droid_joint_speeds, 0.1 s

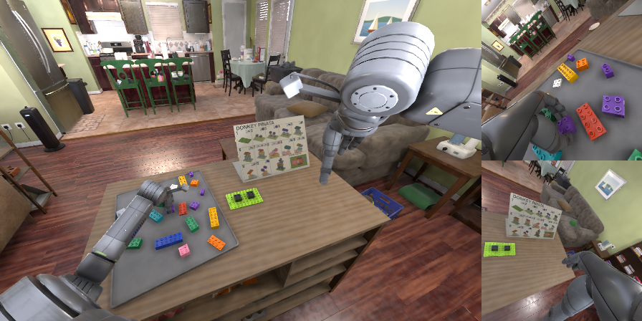R joints 114 18 -83 102 -101 96 -98, 437 7 427, 0 0 -100, 100 0 0, 96, tips 15 -12 123, 21 106 124, 4 106 125, -13 107 122, -28 104 102. L joints 0 39 13 95 16 -72 39, 409 546 29, 0 0 -100, -71 -70 0, 29, tips 15 -22 125, 24 -65 126, 7 -67 125, -10 -41 66, -21 -39 59. Torso joints 374. Base. Camera 71 40 662, 73 35 -59, 43 -90 0

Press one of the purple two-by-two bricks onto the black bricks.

[0.00, 0.00, 0.00, 0.00, 0.00, 0.00, 0.00, 0.00, 0.000, 0.000, 0.000, 0.000, 0.000, 0.000, 0.000, 0.000, 0.000, 0.000, 0.000, 0.000, 0.000, 0.000, 0.000, 0.09, 0.02, -0.03, 0.19, 0.00, -0.26, 0.04, 0.85, 0.009, -0.066, -0.019, -0.008, 0.030, -0.008, 0.010, 0.029, -0.008, 0.000, 0.000, 0.000, 0.000, 0.000, 0.000, 0.000, 0.000, 0.000, 0.00]
